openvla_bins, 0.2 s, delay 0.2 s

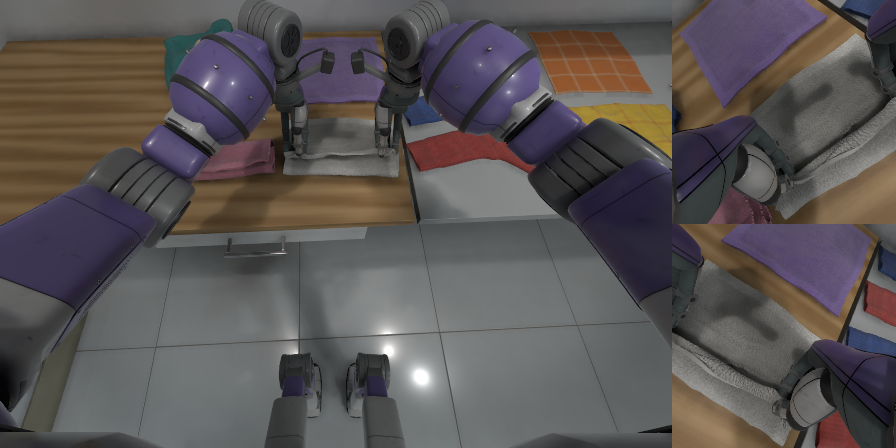R 98 -154 576, -1 86 50, 2 -50 86, 1, tips 17 43 122, 20 59 126, 4 57 125, -13 53 122. L -78 -157 578, -1 87 50, -2 50 -87, 0, tips 16 -45 122, 22 -59 126, 4 -56 124, -13 -53 122. Base. Head 0 66. Camera 1262, 0 -41 -91

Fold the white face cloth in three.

128 125 128 130 128 128 39 127 125 128 128 128 127 128 129 128 128 129 128 128 126 129 128 128 128 40 129 132 129 128 126 129 128 126 128 128 127 128 128 128 128 128 128
